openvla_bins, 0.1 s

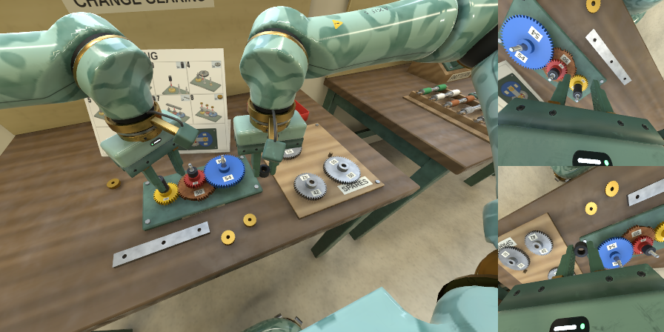R 32 7 371, -1 66 75, -98 14 -13, 24. L -161 23 359, 0 66 75, -58 61 -53, 39. Base. Camera 412, 0 -66 -75

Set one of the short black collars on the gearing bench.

130 140 140 128 128 128 42 132 120 135 128 140 142 90 128 128 128
